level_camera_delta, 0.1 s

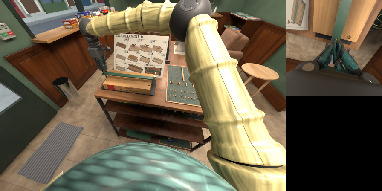R -281 368 589, 0 100 0, -22 0 -98, 4. Camera 493, 0 74 67, 100 0 0

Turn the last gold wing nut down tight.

R500500499500545500496
